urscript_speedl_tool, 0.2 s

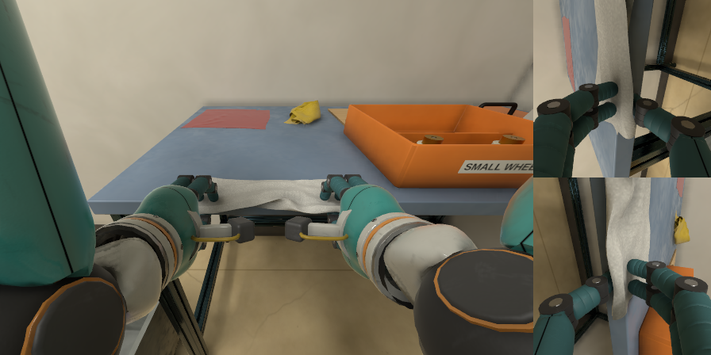R 103 198 236, 2 45 89, 0 -89 45, 6, tips 0 -11 146, 12 13 147, -12 13 147. L -95 198 234, 0 45 89, 1 89 -45, 5, tips 0 10 146, 12 -12 147, -12 -13 147. Base. Head 0 32. Camera 200, 0 53 85, 100 0 0

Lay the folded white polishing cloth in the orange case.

speedl(in_tool([0.000, 0.003, -0.001, 0.00, 0.00, 0.00]), a=5) # right
rq_move(255) # right
set_thumb([0.000, 0.013, -0.001]) # right
set_index([0.000, -0.016, -0.001]) # right
set_middle([0.000, -0.010, -0.001]) # right
speedl(in_tool([0.000, -0.002, -0.002, 0.00, 0.00, 0.00]), a=5) # left
rq_move(255) # left
set_thumb([0.000, -0.015, 0.000]) # left
set_index([0.000, 0.013, 0.002]) # left
set_middle([0.000, 0.013, 0.002]) # left
set_base([0.000, 0.000, 0.00])
set_head([0.00, 0.00])
